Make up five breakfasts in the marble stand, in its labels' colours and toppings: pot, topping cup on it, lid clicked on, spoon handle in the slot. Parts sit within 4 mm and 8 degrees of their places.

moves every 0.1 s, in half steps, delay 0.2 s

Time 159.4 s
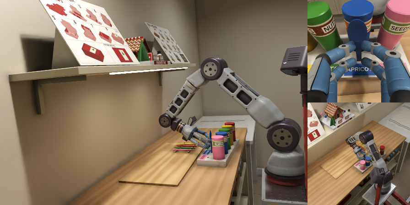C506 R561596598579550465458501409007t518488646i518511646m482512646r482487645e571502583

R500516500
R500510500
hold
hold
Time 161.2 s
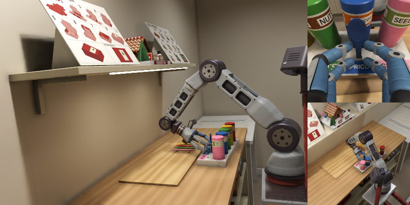C506 R560600598579550465458501409018t518482647i518517646m482517646r482483646e570504584

hold
hold
hold
hold
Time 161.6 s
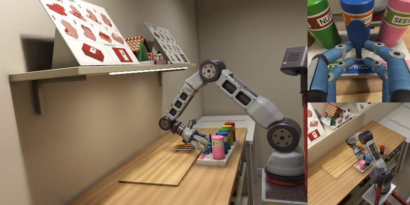C506 R560600598579550465458501409019t518482647i518517646m482517647r482482646e570504584

hold
hold
hold
hold
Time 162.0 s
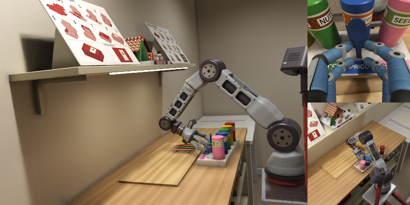C506 R560600598579550465458501409019t518482647i518517646m482517647r482482646e570504584

hold
hold
R489490505
R478478511501500498500
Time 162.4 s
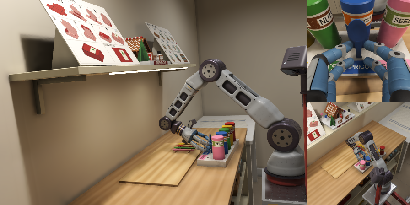C506 R560600598579550465458501409019t518482647i518517646m482517647r482482646e570504584

R468468520507506496500
R466464527515516493500
R476472537526530490500
R484486543537540484500
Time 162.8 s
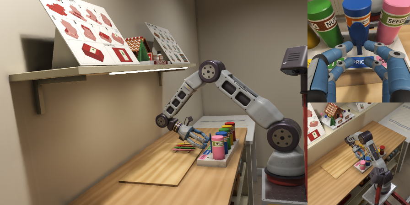C506 R554593603578550462452509413019t518482647i518517646m482517647r482482646e569505585

R489496545542546481500
R490502543546550480500
R492504542546550480500
R492504542547550482500
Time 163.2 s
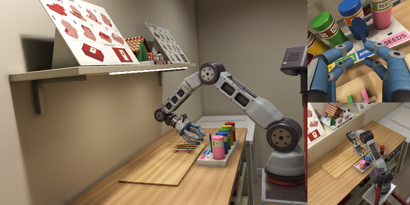C506 R551593611571553454432537437019t518482647i518517646m482517647r482482646e570508592

R492504542547550482500
R491504540547550482500
R491504540546550480500
R491502540546550480500
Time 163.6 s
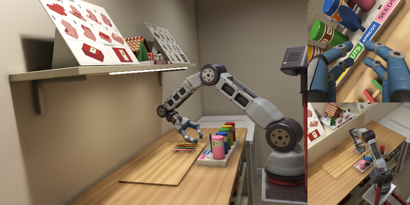C506 R549594619561561449423561482019t518482647i518517646m482517647r482482646e573509597

R491504540546550480500
R493504538547550482500
R491504538549550481500
R491502538549550481500
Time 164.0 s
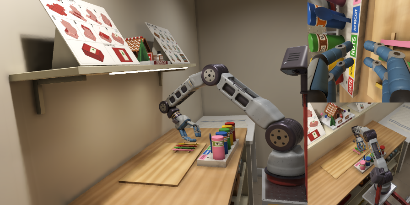C506 R547595629550571451438569537019t518482647i518517646m482517647r482482646e576509600

R490504536546550480500
R493504538546550480500
R491504538547550482500
R491504538547550482500
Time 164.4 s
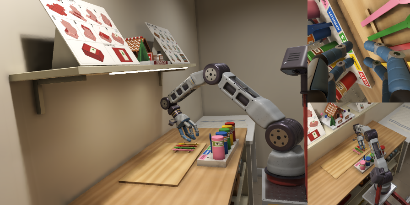C506 R545596636545579459464559573019t518482647i518517646m482517647r482482646e578509601

R489504541546550480500
R489506541546550480500
R489506539549548481500
R489508539547548482500
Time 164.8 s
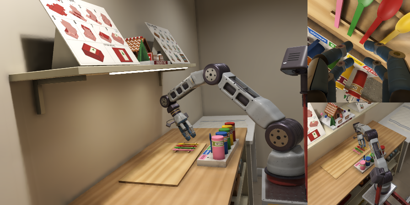C506 R543597645544585470503532595019t518482647i518517646m482517647r482482646e577509601

R490512535539540484500
R494512527528530487500
R496506514517516493500
hold
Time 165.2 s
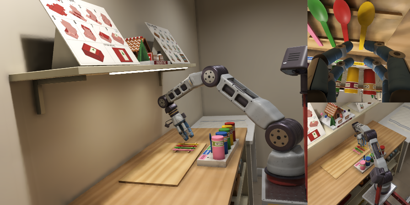C506 R541599653546587481533503594019t518482647i518517646m482517647r482482646e575512602

hold
R500500500500500500500
hold
R500504500
R502518499501500502500
R502534499
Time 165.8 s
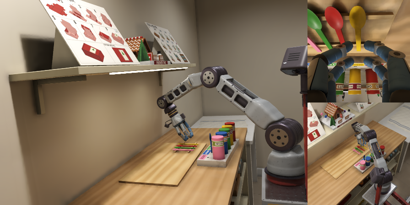C506 R540599653547587482535500594019t518482647i518517646m482517647r482482646e575513602

R500538500501502502500
R498534501
R501520502
hold
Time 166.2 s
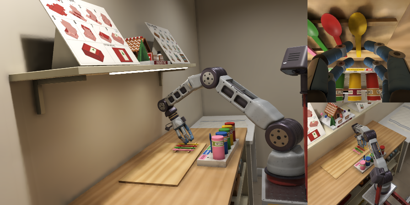C506 R540606653546587482536500593019t518482647i518517646m482517647r482482646e574514603

hold
hold
Rt500504500i500497500m500497500r500503500
Rt500505500i500495500m500495500r500504500
R500498500t500505500r500504500
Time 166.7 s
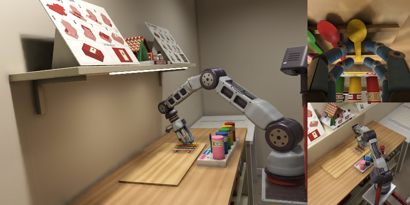C506 R541607653545587482536500593018t518483647i518517646m482517647r482482646e574515604

Rt500505500i500495500m500495500r500504500
Rt500505500i500495500m500495500r500504500
Rt500501500i500499500m500495500r500504500
Ri500500499m500495500r500504500
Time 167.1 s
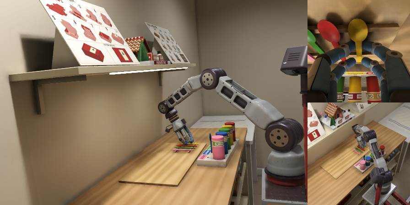C506 R541607653545587482536500593009t518488647i518513647m482511647r482487646e574515603

Ri500500499m500495500r500505500
Rt500500499m500495500
Rm500497500r500505500
Rt500504499i500496499m500497499r500503499
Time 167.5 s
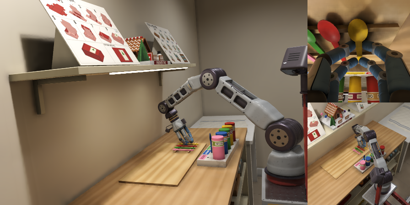C506 R541607653545587482536500593011t518487647i518514647m482506647r482492647e574515603

Rt500508497i500490496m500491495r500508496
Rt500511496i500485494m500486492r500513493
Rt500511495i500484493m500485492r500514493
hold
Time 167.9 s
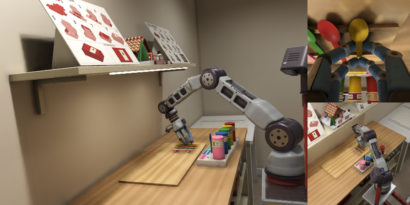C506 R541607653545587482536500593007t518489646i518513646m482505646r482493646e574515603

hold
R503490497497496503500
R507474496492488507500
R517462493481476512500
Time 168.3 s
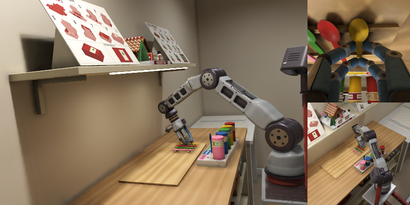C506 R541606653545588482534502594007t518490646i518513646m482504646r482493646e574514603

R526464488467462516500
R531472486458454521500
R531482484455450522500
R531486484455450522500
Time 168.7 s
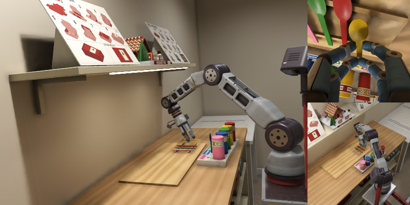C506 R545600651540588474510524597007t518490646i518513646m482504646r482493646e580509603

R531486484455448524500
R531488484455448524500
R531490484456448522500
R529490487456448522500
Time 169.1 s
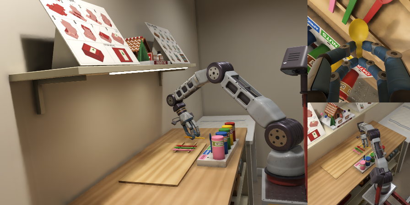C506 R553596647539583459465554576007t518490646i518513646m482504646r482493646e584507604

R529488487456446522500
R529490485456446522500
R528490483456446522500
R529490485456446520500
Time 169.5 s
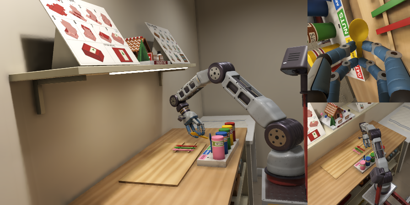C506 R558594644543576451436564542007t518490646i518513646m482504646r482493646e585508606

R529490485458446519500
R526492484458444519500
R524492484460444519500
R525492486460446519500
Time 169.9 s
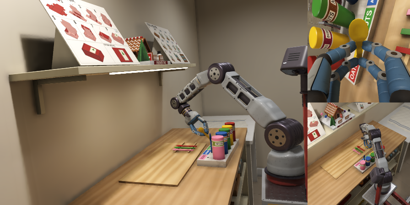C506 R565592640553567448419559493007t518490646i518513646m482504646r482493646e584508606

R527492486457446517500
R525494486457446517500
R523498487457446515500
R525498486456448513500
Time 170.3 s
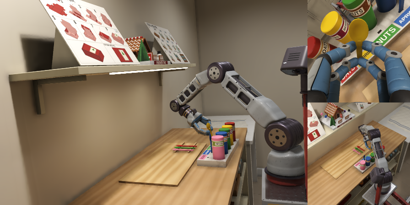C506 R571590637566559453427536441007t518490646i518513646m482504646r482493646e583507604

R525500486456448513500
R523500487459454510500
R515502489467464508500
R510502493476478505500
